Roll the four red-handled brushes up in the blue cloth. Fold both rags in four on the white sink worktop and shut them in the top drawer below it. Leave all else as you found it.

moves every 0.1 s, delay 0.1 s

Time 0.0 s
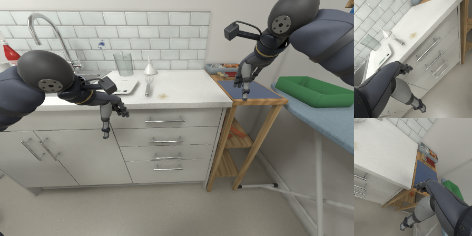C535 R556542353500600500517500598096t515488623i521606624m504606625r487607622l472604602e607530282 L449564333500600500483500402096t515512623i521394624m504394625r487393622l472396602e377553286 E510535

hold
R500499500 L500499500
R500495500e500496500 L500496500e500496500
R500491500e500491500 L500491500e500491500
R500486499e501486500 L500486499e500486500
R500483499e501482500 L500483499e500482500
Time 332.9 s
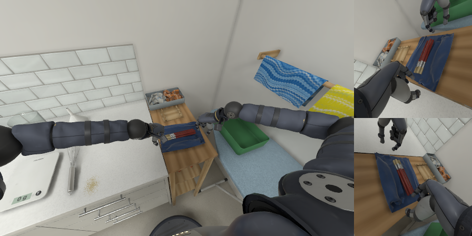C546 R536635356501600499418501557022t515521625i515572625m507544574r490540566l479539559e619566299 L477635341499600499458499409019t515477625i515429626m506457574r490460566l478461560e401557283 E480546

R498501499500488499500 L501501502499510501500
R497500500500487499500 L502501502499511501500
R497501499499486499500 L503501502499512500500
R498501499499486499500 L503501501499513500500
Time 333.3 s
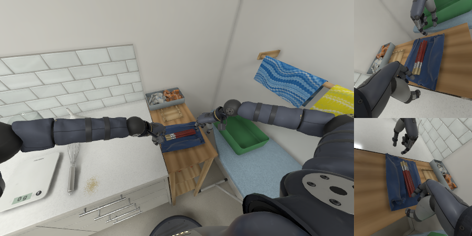C546 R535636356503600500409503540022t515521625i515572625m507544574r490540566l479539559e617566301 L478636341498600498445497417019t515477625i515429626m506457574r490460566l478461560e402555284 E480546

R498501498500485499500 L502502501499513501500
R497501498500484499500 L502501501499513501500
R497501499499484498500 L502501502499513501500
R497501499499484498500 L503501502499514500500
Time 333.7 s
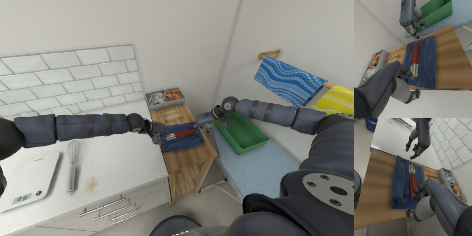C546 R534636355505600500402505519022t515521625i515572625m507544574r490540566l479539559e615568304 L479636342496600497430495429019t515477625i515429626m506457574r490460566l478461560e404553285 E480546

R497502499500484499500 L503502502498514500500
R498502499500485499500 L502503501499514501500e504509502
R498503498499485499500 L501504500499514502500
R498504499500485499500 L500504500499513502500
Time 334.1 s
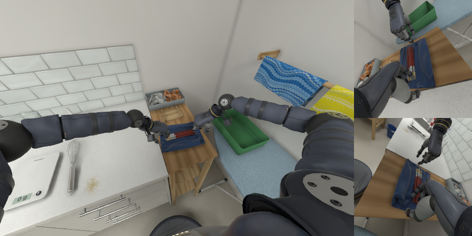C546 R533637355507600501400507496022t515521625i515572625m507544574r490540566l479539559e612570307 L480638343494600496417493445019t515477625i515429626m506457574r490460566l478461560e406556285 E480546

R499505499500486498500 L500505500499512501500
R500505500500487498500 L500506500500511501500
R500505500501488498500 L500506499500510501500
R500506500501490499500 L500506500500508501500
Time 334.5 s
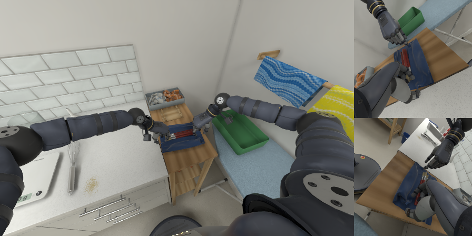C546 R533640355509600503404509473022t515521625i515572625m507544574r490540566l479539559e607573311 L480640343491600496408491462019t515477625i515429626m506457574r490460566l478461560e408563286 E480546

R500507499500493499500 L500507500500505501500
R500509499500496499500 L501508500
R499509500 L500508500
R500509500 L499508500
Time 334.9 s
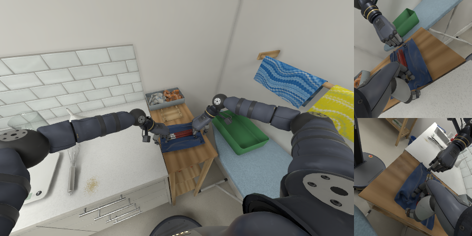C546 R533643355510599504407510466022t515521625i515572625m507544574r490540566l479539559e605574312 L480643343490599496406490466019t515477625i515429626m506457574r490460566l478461560e409565286 E480546

R500508500 L500507499
R500506500 L500505499
hold
R500500499
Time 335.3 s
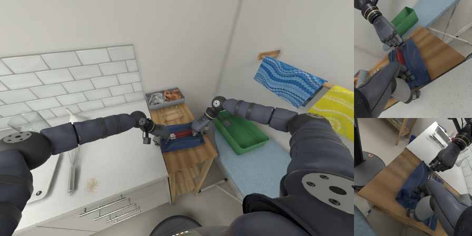C546 R533646355510599504406510466022t515521625i515572625m507544574r490540566l479539559e604576312 L480646343490599496406490466019t515477625i515429626m506457574r490460566l478461560e409567286 E480546

hold
hold
R499500500t500506500i500496500 L501500502t500494500i500505500
R497501500i500495500 L502501503i500506500
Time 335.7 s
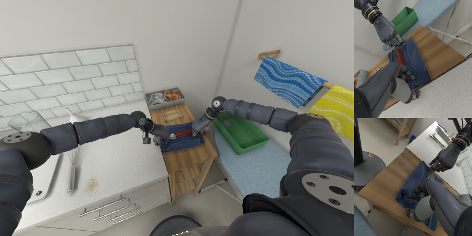C546 R533646355510599504406510466021t515521625i515572625m507544574r490540566l479539559e605576312 L480646343490599496406490466019t515477625i515430626m506457574r490460566l478461560e409567286 E480546

R496501499t500506500i500495500 L502501502t500494500i500506500
R497500499t500505500i500495500 L502501501t500495500i500506500
R497500499t500505500i500495500 L503501501t500496500i500506500
R497500499t500504500i500495500 L503501501t500496500i501507500
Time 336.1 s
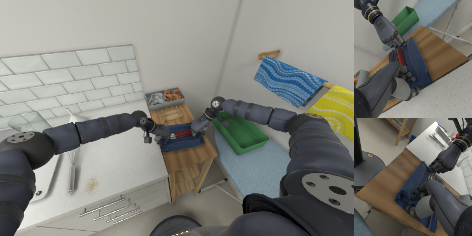C546 R531646354510599504406510466009t515530625i515565626m507544574r490540566l479539559e604576313 L481646344491599497406490466007t515469625i515438626m506457574r490460566l478461560e411568287 E480546

R497500499t500505500i501495500 L502501501t500495500i501507500
R497500499t500505500i501495500 L502500501t500495500i501507500
R497500499t500505500i501494500 L502501501t500495500i501507499e503497502
R497500499t499505500i500494500 L502501501t500495500i501508498
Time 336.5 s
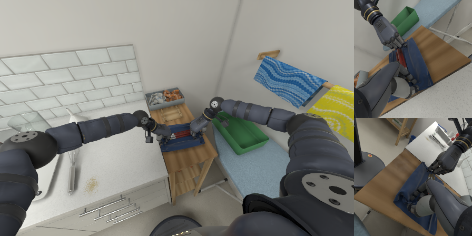C546 R530646354510599503406510466002t515535625i516560626m507544574r490540566l479539559e603576313 L482646344490599496406490466000t515464625i516445626m506457574r490460566l478461560e411568287 E480546

R497500499t499505500i500494500 L502500501t500495500i501507498
R497500499t500505500i501494500 L503500500t500494500
Rt500506500i501494499 L502500500t500492499
Rt500507499i501494498 Lt500492499i500503499
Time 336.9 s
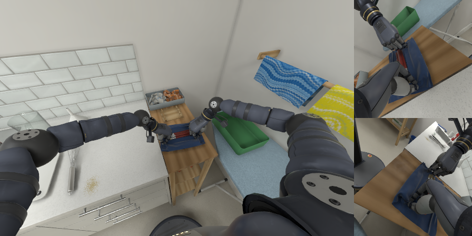C546 R529646353510599504406510466000t515540625i516554626m507544574r490540566l479539559e603577313 L483646344490599496406490466000t515461626i516448626m506457574r490460566l478461560e413567288 E480546

Rt500507499i501493498 Lt501490496i502509497m500500499l501500499
Rt501507498 Lt502482493i503518493m500500497r500500497l501500497
Rt502514494i503484494m500500498r500501498l500501498 Lt503476489i505525489
Rt502523490i504476490m500500497r500500497l501500497 Lm500500497r500500497l501500497
